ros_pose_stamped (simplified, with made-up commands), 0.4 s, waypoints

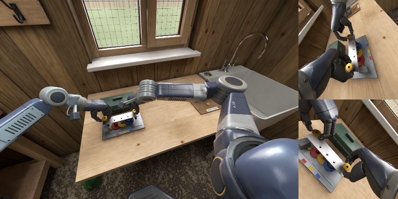R 506 -68 90, 0 0 -100, 96 30 0, 26, tips 14 26 124, 23 67 124, 6 66 124, -10 41 56, -22 42 51. L 503 96 90, -1 0 -100, -35 94 1, 27, tips 15 -26 124, 24 -68 125, 6 -67 124, -10 -42 56, -22 -42 51. Base. Head -18 43. Camera 112 -26 544, 69 -23 -69, -31 -95 0
right_pose: {position: {x: 0.5059, y: -0.0683, z: 0.0896}, orientation: {x: -0.594, y: -0.805, z: 0.001, w: 0.001}}
right_gripper: {position: 0.0259}
right_thumb: {thumb_x: 0.0143, thumb_y: 0.0256, thumb_z: 0.1236}
right_index: {index_x: 0.0234, index_y: 0.0675, index_z: 0.1243}
right_middle: {middle_x: 0.0057, middle_y: 0.0656, middle_z: 0.1242}
right_ring: {ring_x: -0.0097, ring_y: 0.0414, ring_z: 0.0563}
right_little: {little_x: -0.0218, little_y: 0.0419, little_z: 0.0509}
left_pose: {position: {x: 0.5030, y: 0.0962, z: 0.0904}, orientation: {x: 0.179, y: -0.984, z: -0.002, w: 0.004}}
left_gripper: {position: 0.0267}
left_thumb: {thumb_x: 0.0147, thumb_y: -0.0259, thumb_z: 0.1238}
left_index: {index_x: 0.0242, index_y: -0.0679, index_z: 0.1250}
left_middle: {middle_x: 0.0063, middle_y: -0.0674, middle_z: 0.1244}
left_ring: {ring_x: -0.0102, ring_y: -0.0420, ring_z: 0.0557}
left_little: {little_x: -0.0219, little_y: -0.0418, little_z: 0.0506}
base: {forward: 0.0000, left: 0.0000, turn_left: 0.000}
head: {pan: -0.318, tilt: 0.759}

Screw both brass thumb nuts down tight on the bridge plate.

right_pose: {position: {x: 0.5070, y: -0.0695, z: 0.0906}, orientation: {x: -0.310, y: -0.951, z: 0.000, w: 0.000}}
right_gripper: {position: 0.0338}
right_thumb: {thumb_x: 0.0143, thumb_y: 0.0220, thumb_z: 0.1240}
right_index: {index_x: 0.0233, index_y: 0.0706, index_z: 0.1253}
right_middle: {middle_x: 0.0057, middle_y: 0.0711, middle_z: 0.1252}
right_ring: {ring_x: -0.0097, ring_y: 0.0404, ring_z: 0.0622}
right_little: {little_x: -0.0220, little_y: 0.0400, little_z: 0.0561}
left_pose: {position: {x: 0.5037, y: 0.0962, z: 0.0908}, orientation: {x: 0.490, y: -0.872, z: -0.002, w: 0.002}}
left_gripper: {position: 0.0351}
left_thumb: {thumb_x: 0.0153, thumb_y: -0.0217, thumb_z: 0.1239}
left_index: {index_x: 0.0241, index_y: -0.0712, index_z: 0.1250}
left_middle: {middle_x: 0.0063, middle_y: -0.0719, middle_z: 0.1253}
left_ring: {ring_x: -0.0102, ring_y: -0.0410, ring_z: 0.0617}
left_little: {little_x: -0.0211, little_y: -0.0399, little_z: 0.0557}
base: {forward: 0.0000, left: -0.0001, turn_left: 0.000}
